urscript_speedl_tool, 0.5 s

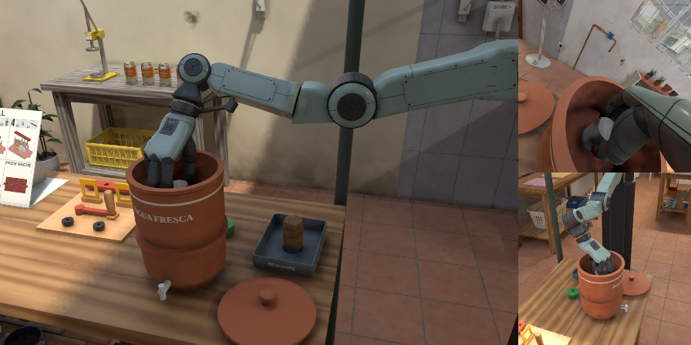R -185 456 824, 0 100 0, -49 0 -87, 43, tips 20 24 148, 31 86 150, 8 86 149, -13 48 75. Camera 681, -1 45 89, 100 1 0

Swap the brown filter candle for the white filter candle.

speedl(in_tool([0.001, 0.000, 0.000, -0.01, -0.01, 0.58]), a=5)
rq_move(193)
set_thumb([0.000, -0.004, 0.004])
set_index([0.000, 0.000, 0.000])
set_middle([0.000, 0.000, 0.000])
set_ring([0.000, 0.001, -0.010])
